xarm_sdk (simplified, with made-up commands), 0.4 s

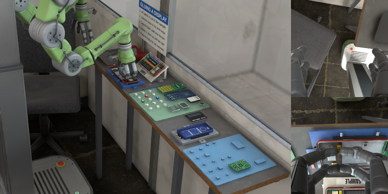R 417 -109 25, 12 0 -99, 0 100 0, 1, tips 18 -9 131, 18 9 131, -18 6 129, -18 -6 129. L 352 314 78, 0 0 -100, 12 -99 0, 126, tips 18 74 147, 18 -74 147, -18 -74 147, -18 74 147. Base. Camera -406 -1742 961, 43 76 -49, 88 -47 5
right.set_servo_cartesian([417.4, -108.8, 25.3, -179.7, 7.0, -180.0])
right.set_gripper_position(10)
right.move_thumb(18.3, -8.8, 130.6)
right.move_index(18.4, 8.7, 130.7)
right.move_middle(-18.4, 6.0, 129.1)
right.move_ring(-18.4, -5.8, 129.0)
left.set_servo_cartesian([352.2, 314.2, 78.3, 179.9, 0.0, 6.7])
left.set_gripper_position(850)
left.move_thumb(18.4, 74.0, 146.6)
left.move_index(18.4, -74.1, 146.5)
left.move_middle(-18.4, -74.1, 146.5)
left.move_ring(-18.4, 74.1, 146.5)
base.move(0.0, 0.0, 0.0)

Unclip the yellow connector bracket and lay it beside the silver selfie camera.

right.set_servo_cartesian([419.3, -104.0, 27.2, -179.7, 6.9, -180.0])
right.set_gripper_position(0)
right.move_thumb(18.3, -2.1, 125.7)
right.move_index(18.4, -2.5, 124.0)
right.move_middle(-18.4, -1.5, 124.0)
right.move_ring(-18.4, 2.4, 123.8)
left.set_servo_cartesian([352.2, 314.0, 78.4, 179.9, -0.1, 6.7])
